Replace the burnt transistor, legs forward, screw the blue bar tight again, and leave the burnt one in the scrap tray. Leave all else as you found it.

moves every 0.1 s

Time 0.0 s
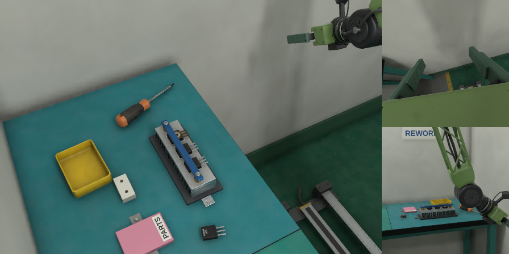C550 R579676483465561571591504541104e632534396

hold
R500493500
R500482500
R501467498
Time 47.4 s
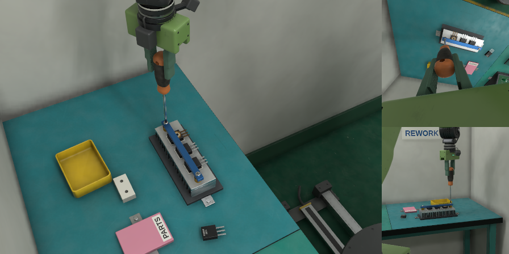C550 R483641403499600500587501451031e570504381

R502502499500459499500
R502502500500459499500
R502501500500459500500
R502501500500459499500
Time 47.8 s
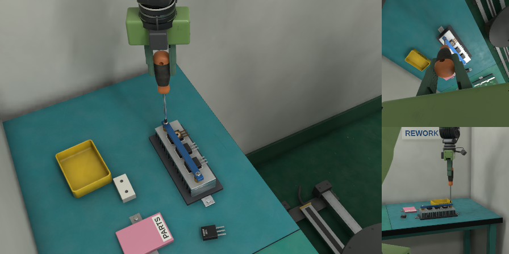C550 R484641403499600500599501510031e570504381

R502501500500459499500
R501501501500459499500
R501501501500459499500
R501501501500460500500
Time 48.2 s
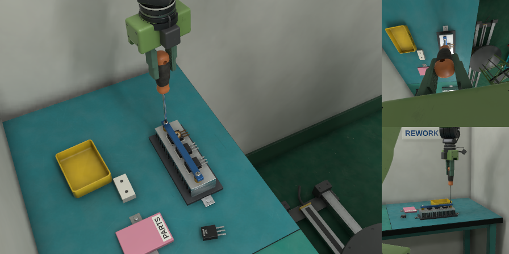C550 R484641403500600500575500566031e570504381

R502501501500465500500
R501501500500480500500
hold
R500501500500499499500
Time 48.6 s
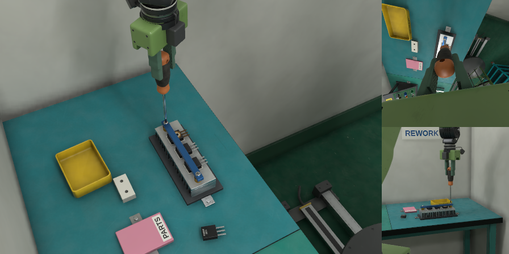C550 R484641403499600500556500583031e571504381

hold
hold
R501498500500506500500
R500495500500514500500
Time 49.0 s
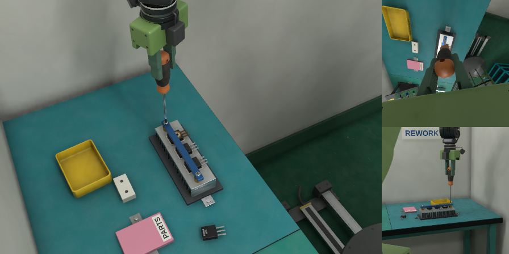C550 R484641403500600500560500580031e571504381

R500494499500525499500
R499497499500534499500
R499500499500539500500
R499500499500540500500
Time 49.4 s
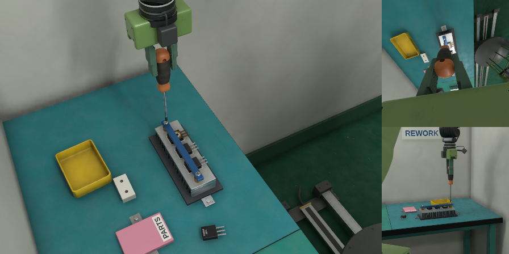C550 R484640403500600500592500539031e571504381

R499500499500540500500
R498500500500540500500
R499499500500540500500
R499499500500540500500
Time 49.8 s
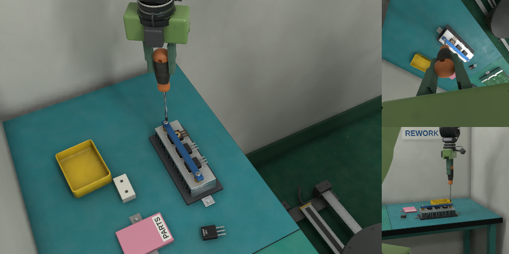C550 R484640403500600500598500480031e571504381

R499500500500540500500
R498500500500540500500
R498500500500541500500
R499500501500541500500
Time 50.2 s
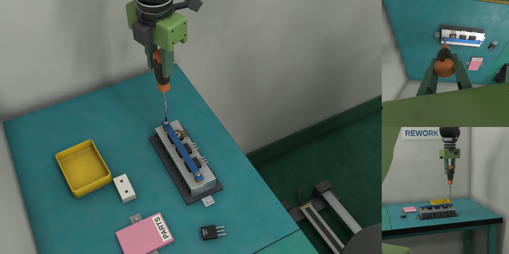C550 R483640403500600500568500427031e570504381

R499500501500540500500
R499500501500540500500
R499500501500540500500
R500500501500540500500
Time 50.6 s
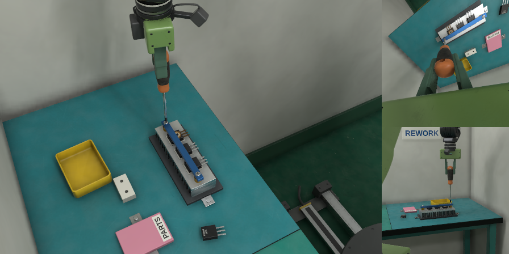C550 R483640403500600500514500401031e570504381

R500499501500540500500
R500499501500540500500
R500500502500540500500
R500500502500541500500
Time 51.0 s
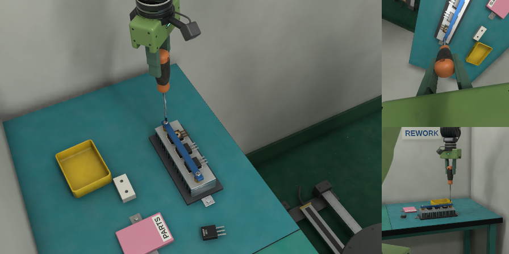C550 R483640404500600500454500411031e570504382

R500500501500541500500
R501500501500540500500
R501500501500540500500
R501499501500540500500
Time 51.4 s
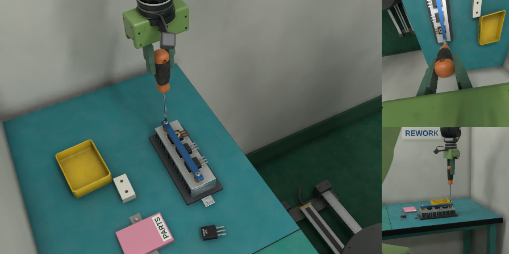C550 R483640404500600500411500454031e570504382

R501499501500540500500
R501500501500540500500
R501500500500540500500
R501500500500540500500
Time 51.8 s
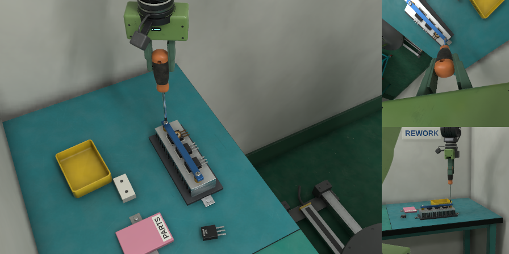C550 R483640404500600500401500513031e571504382

R502499500500541500500
R501500500500541500500
R501502500500532500500
R501506500500516500500
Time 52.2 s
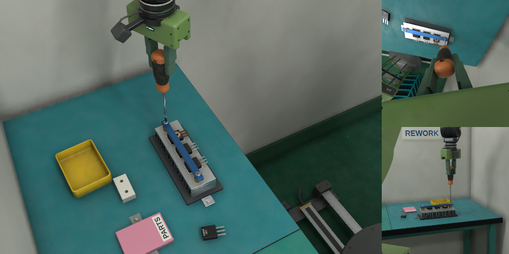C550 R484640404500600500420500560031e571504382

R500507500500497500500
R499504500500477500500
R499503500500464500500
R499503500500459500500
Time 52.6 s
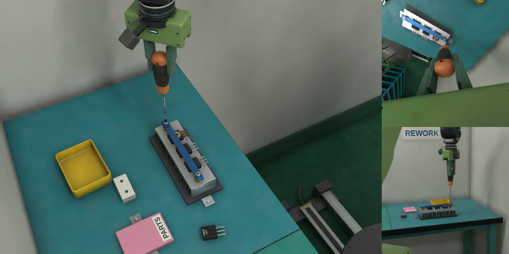C550 R483641404500600500404499528031e570504382

R499503500500459500500
R499503499500459499500
R499503499500459499500
R499503499500458499500
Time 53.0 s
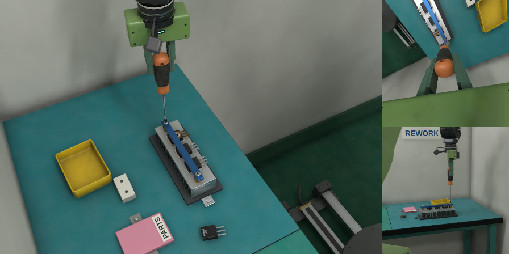C550 R483641404499600501405500468031e570505382

R499503499499458499500
R500502499500459499500
R500502499500459500500
R500502499500459499500
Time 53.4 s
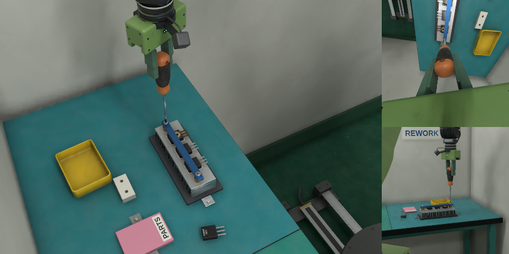C550 R483641404499600500441500419031e570505382

R500502499500459499500
R500502498500458499500
R501502498500458499500
R501502498500459499500
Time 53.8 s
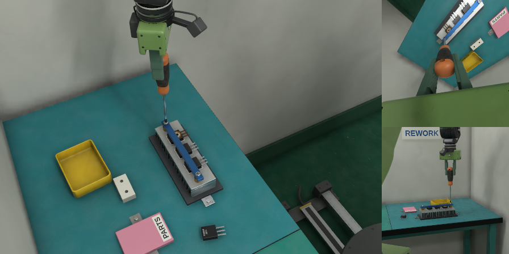C550 R482641403499600500499500400031e570505381

R501502499500459499500
R501502499500459499500
R501502499500459499500
R502502499500459500500
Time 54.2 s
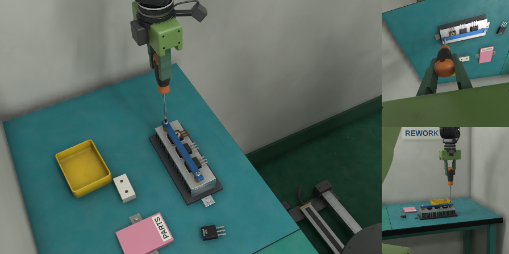C550 R483641403499600500556500417031e570505381

R501502499500459499500
R502502499500458499500
R502502499500458499500
R502502500500459500500
